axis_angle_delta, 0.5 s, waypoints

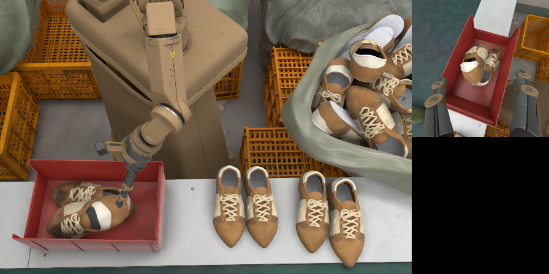R 236 -327 1030, -28 -56 -78, -90 44 1, 106, tips 0 -64 122, 10 63 123, -10 63 123. Camera 600 -426 1879, -30 32 -90, 72 70 0

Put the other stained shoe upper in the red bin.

position: 0.0 1.6 1.0; rotation: -0.88 0.03 -0.46 1.7; thumb: 0.0 0.0 0.0; index: 0.0 -0.1 0.0; middle: 0.0 0.0 0.0
